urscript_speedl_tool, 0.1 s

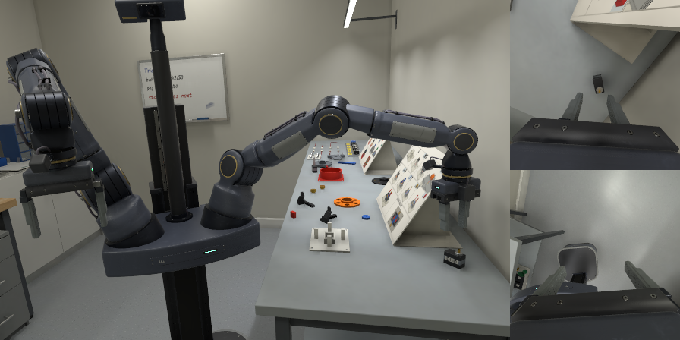R -380 252 641, 0 100 0, -95 0 -32, 110. L 496 393 851, 0 100 -3, 97 0 25, 45. Base. Camera 511, -1 25 97, 100 6 0

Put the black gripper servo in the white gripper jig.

speedl(in_tool([0.000, 0.000, 0.000, 0.00, 0.00, 0.00]), a=5) # right
rq_move(0) # right
speedl(in_tool([-0.013, 0.019, 0.001, 0.02, 0.12, -0.29]), a=5) # left
rq_move(150) # left
set_base([0.000, 0.000, 0.00])
